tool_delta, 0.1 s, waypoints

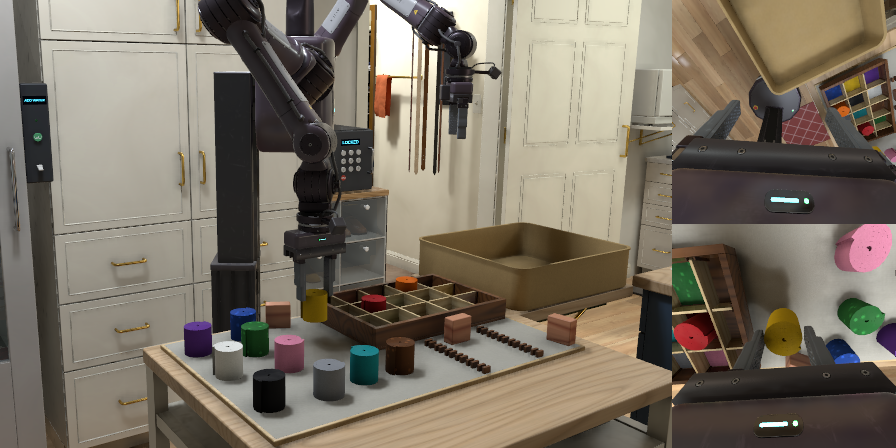R -36 416 1342, 0 100 0, -83 0 -56, 50. L 299 149 1818, 0 100 0, 2 0 -100, 110. Base. Camera 523, 0 21 98, 100 -1 0

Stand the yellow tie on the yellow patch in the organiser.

R504458477500499500492 L501500501500500500500 B500500500
